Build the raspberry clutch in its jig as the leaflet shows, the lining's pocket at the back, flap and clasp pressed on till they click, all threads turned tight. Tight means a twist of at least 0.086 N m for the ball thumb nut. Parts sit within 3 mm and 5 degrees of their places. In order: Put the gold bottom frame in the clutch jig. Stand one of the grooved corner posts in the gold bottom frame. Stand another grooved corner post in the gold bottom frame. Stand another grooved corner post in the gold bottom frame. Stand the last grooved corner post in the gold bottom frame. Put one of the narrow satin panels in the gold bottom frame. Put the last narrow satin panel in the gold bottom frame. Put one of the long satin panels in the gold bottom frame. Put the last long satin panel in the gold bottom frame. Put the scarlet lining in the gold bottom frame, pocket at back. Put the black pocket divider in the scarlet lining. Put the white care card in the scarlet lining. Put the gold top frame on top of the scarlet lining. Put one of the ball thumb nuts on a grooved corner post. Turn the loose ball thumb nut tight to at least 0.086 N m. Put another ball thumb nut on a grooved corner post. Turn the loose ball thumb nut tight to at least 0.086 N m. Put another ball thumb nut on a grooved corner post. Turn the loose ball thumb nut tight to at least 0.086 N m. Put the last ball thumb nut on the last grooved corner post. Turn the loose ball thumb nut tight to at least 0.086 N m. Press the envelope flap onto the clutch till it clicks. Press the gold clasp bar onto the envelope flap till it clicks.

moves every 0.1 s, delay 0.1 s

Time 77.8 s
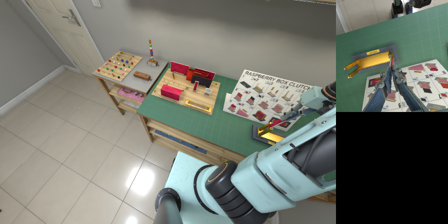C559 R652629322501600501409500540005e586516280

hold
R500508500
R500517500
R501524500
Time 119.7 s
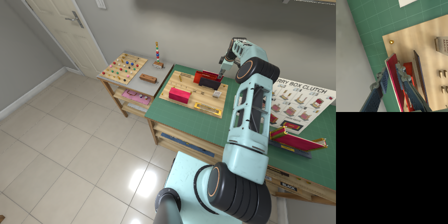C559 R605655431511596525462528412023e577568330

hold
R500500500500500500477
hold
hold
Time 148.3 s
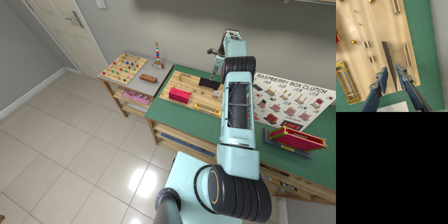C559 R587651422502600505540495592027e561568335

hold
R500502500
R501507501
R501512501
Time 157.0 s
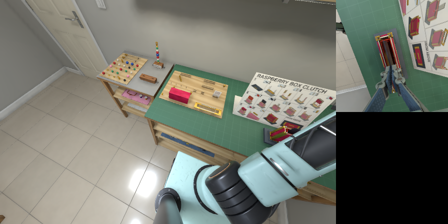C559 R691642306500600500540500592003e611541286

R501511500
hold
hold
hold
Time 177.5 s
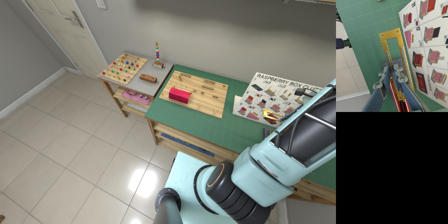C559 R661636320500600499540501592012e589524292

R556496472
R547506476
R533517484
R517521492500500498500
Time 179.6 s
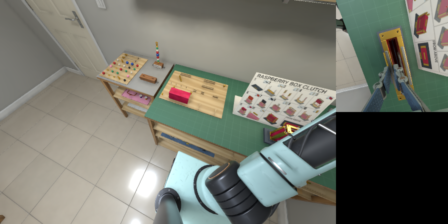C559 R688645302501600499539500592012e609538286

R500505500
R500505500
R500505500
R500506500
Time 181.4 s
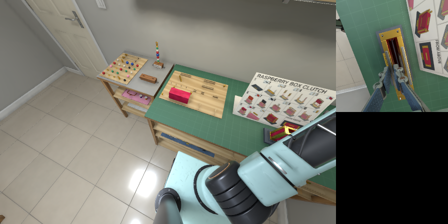C559 R689648302501600499540500592012e610540287

R499502502
R498502502
R497503500
R498503499
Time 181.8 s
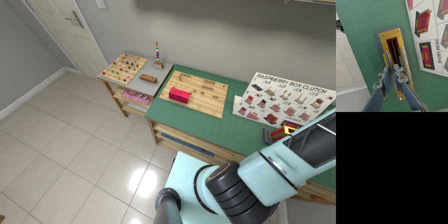C559 R688648302501600500540500591012e610540287

R499503498
R500502499499500500500
R501502500499499500500
R501501501
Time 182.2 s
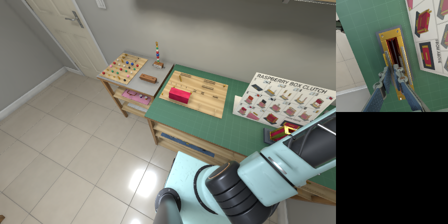C559 R688648302501600499541500591012e609540287

hold
hold
R500502500500500500510
hold
hold
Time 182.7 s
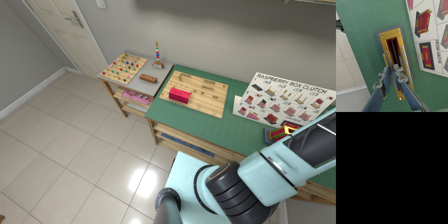C559 R688648302501600499540500592012e610540287

hold
R500498500
R500489500
R498479501500499500500
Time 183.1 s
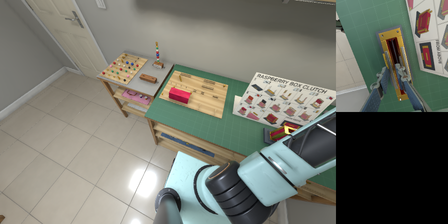C559 R688648302501600499540500592022e609539287

R487470506500494500500
R474468513500487500500
R458479522500479500500
R448497527499474500500
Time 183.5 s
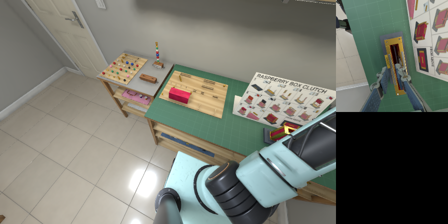C559 R683637305501600500531500595022e603532286

R443506530499472501500
R443507530499472501500
R443507529500471501500
R445507529500472501500
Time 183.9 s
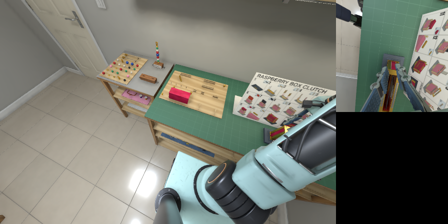C559 R659638317502600499490501600022e589521287

R444507529499472501500
R443507530499472501500
R444506529500472501500
R443507530500472501500
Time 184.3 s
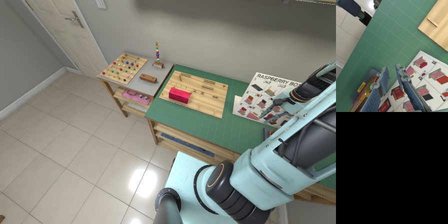C559 R635641329502600499450502587022e579516287

R443507530500472501500
R444507529500472501500
R445507528500472501500
R444507529500472501500
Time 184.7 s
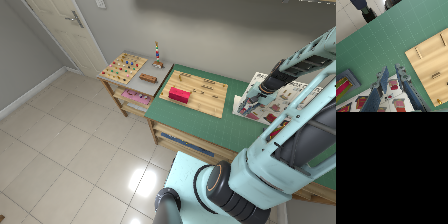C559 R610644342501600499419501558022e571514290

R443507530500472501500
R445507529500473501500
R444507529500472501500
R443507530500472500500
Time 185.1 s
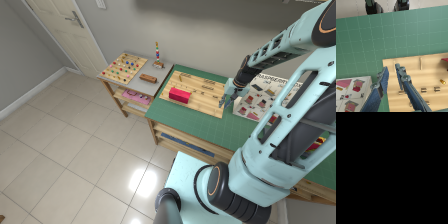C559 R585647355501600499402501519022e565515295

R445507529500472500500
R444507530501472501500
R443507530501472501500
R443506530500472501500
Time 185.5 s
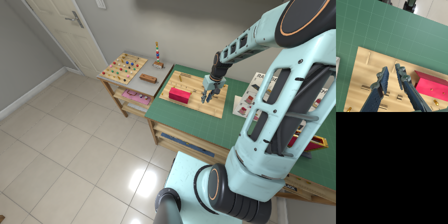C559 R561650368501600499403501477022e558520303

R444506530500472501500
R444507530501472501500
R443507530501472500500
R444507529501472500500
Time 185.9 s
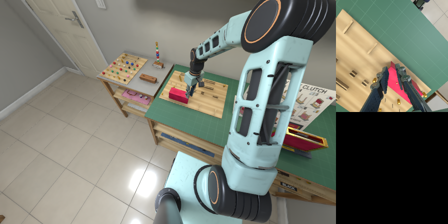C559 R536653381500600499421500439022e551528314

R443507530501472501500
R444507530501472501500
R444507529501472501500
R447509527501474500500
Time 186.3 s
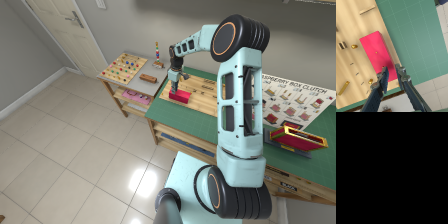C559 R511656394500600499454499411022e542541324

R457515522501479500500
R472522516501486501500
R487524509501493501500
R496522503
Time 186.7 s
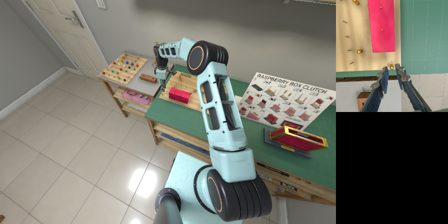C559 R493662403500600499484499401022e531558332

R500513500
R501504500
hold
hold
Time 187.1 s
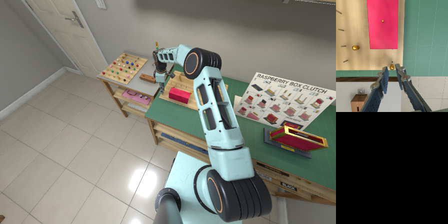C559 R491668404500600500486500401022e530562333

R499500500500507500500
R498501500500514500500
R497501500500517500500
R498502500500516500500
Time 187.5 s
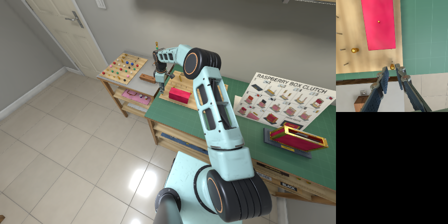C559 R491668404500600500476500403022e529562333

R499503500500509500500
R500505500
R500512501
R500518500500501500500
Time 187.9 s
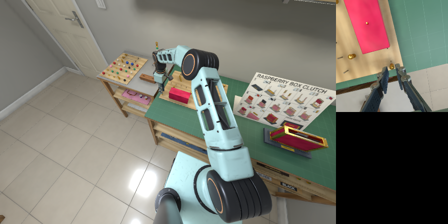C559 R491670404500600500462500408022e527563333

R500516500
R500508500
R500503500
hold
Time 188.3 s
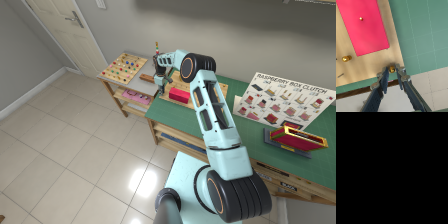C559 R491676404500600500461500408022e527566334

hold
R500500500500500500478
hold
hold
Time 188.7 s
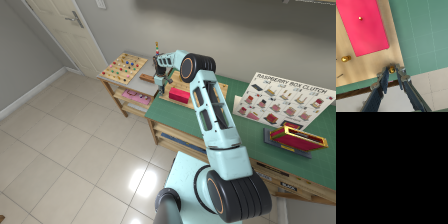C559 R491676404500600500461500408019e527566334

hold
hold
hold
hold
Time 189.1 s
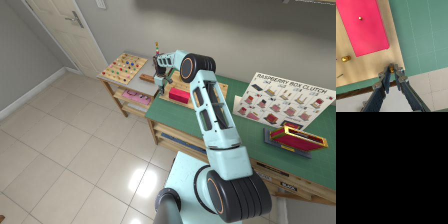C559 R491676404500600500461500408013e527566334

hold
R500489500
R500477500
R501461499
R501449499
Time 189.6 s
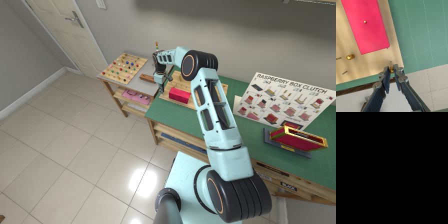C559 R491669404500600500461500408013e527563333

R505441497
R512442493
R527456485499497500500e525463484
R543469478499494500500
